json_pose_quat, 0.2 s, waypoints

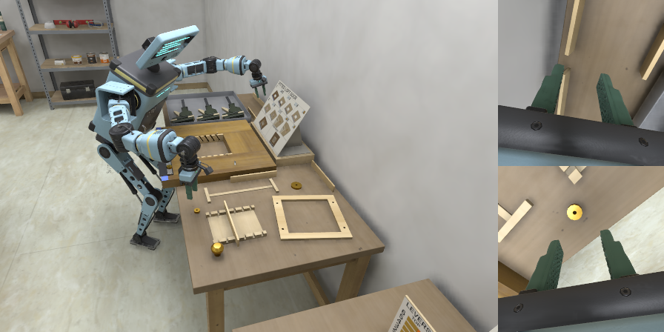R 565 -579 912, 0 1 -100, 1 -100 -1, 46. L 610 571 922, 23 12 -97, -84 -48 -26, 40. Base. Camera 1000 -1534 1712, -18 82 -54, 97 23 4
{"right": {"position": [0.565, -0.579, 0.912], "rotation": [0.005, -1.000, -0.007, 0.000], "gripper": 0.046}, "left": {"position": [0.610, 0.571, 0.922], "rotation": [0.110, -0.858, 0.497, -0.067], "gripper": 0.040}, "base": [0.000, 0.000, 0.000]}

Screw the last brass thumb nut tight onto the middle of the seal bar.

{"right": {"position": [0.563, -0.580, 0.913]}, "left": {"position": [0.609, 0.570, 0.924], "rotation": [0.111, -0.857, 0.498, -0.068]}, "base": [0.018, 0.011, 0.000]}
